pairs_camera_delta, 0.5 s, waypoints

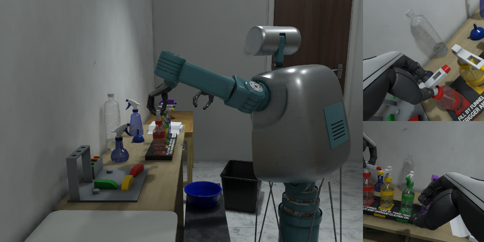R 101 -80 1675, -41 86 -31, -91 -38 16, 32, tips 15 24 124, 21 70 125, 4 71 125. L -103 -39 1426, 1 98 21, 98 3 -18, 12, tips 16 -34 124, 23 -61 125, 6 -60 125. Base. Camera 1225, -2 -98 -21

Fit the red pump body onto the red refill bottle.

R: position x=+0 y=+0 z=+0 thumb thumb_x=+0 thumb_y=+0 thumb_z=+0 index index_x=+0 index_y=+0 index_z=+0 middle middle_x=+0 middle_y=+0 middle_z=+0 | L: position x=+2 y=-1 z=-1 rotation rx=+0.5 ry=+40.4 rz=+8.4 grip=-12 thumb thumb_x=+0 thumb_y=-16 thumb_z=-6 index index_x=-1 index_y=+9 index_z=-3 middle middle_x=+0 middle_y=+8 middle_z=-3
